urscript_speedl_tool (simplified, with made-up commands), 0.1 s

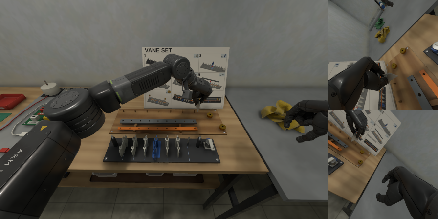R 380 292 230, 0 100 0, 1 0 100, 21, tips 15 21 124, 15 72 125, 6 43 74, -10 40 66, -21 39 59. L 152 349 437, 5 96 27, -99 8 -9, 0, tips 15 -39 124, 17 -52 126, 6 -43 68, -10 -40 60, -21 -40 54. Base. Head 0 32. Camera 1264, 0 67 74, 100 0 0

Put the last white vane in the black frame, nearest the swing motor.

right: speedl(in_tool([0.000, 0.000, 0.000, 0.00, 0.00, 0.00]), a=5)
right: rq_move(198)
right: set_thumb([0.000, 0.000, 0.000])
right: set_index([0.000, 0.000, 0.000])
right: set_middle([0.000, 0.000, 0.000])
right: set_ring([0.000, 0.000, 0.000])
right: set_little([0.000, 0.000, 0.000])
left: speedl(in_tool([0.150, 0.072, -0.100, 0.00, 0.00, 0.00]), a=5)
left: rq_move(254)
left: set_thumb([0.000, 0.000, 0.000])
left: set_index([0.000, 0.000, 0.000])
left: set_middle([0.000, 0.000, -0.014])
left: set_ring([0.001, -0.005, -0.012])
left: set_little([-0.004, 0.001, -0.010])
set_base([0.000, 0.000, 0.00])
set_head([0.00, 0.00])
